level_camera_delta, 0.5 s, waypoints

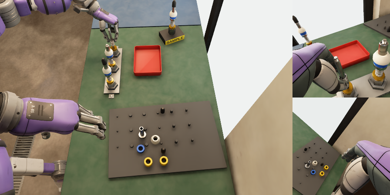R -175 424 175, 0 100 0, 98 0 18, 96, tips 15 -12 123, 21 106 124, 4 106 125, -13 107 122. L -187 697 730, 3 94 -34, -100 3 0, 6, tips 16 -32 125, 16 -61 126, 7 -45 65, -10 -42 57. Base. Camera 806, -3 86 51, 100 4 0

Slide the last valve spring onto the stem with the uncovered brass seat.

R500500500 L500515500500500500494t500492498i501508498m500500500r500500500
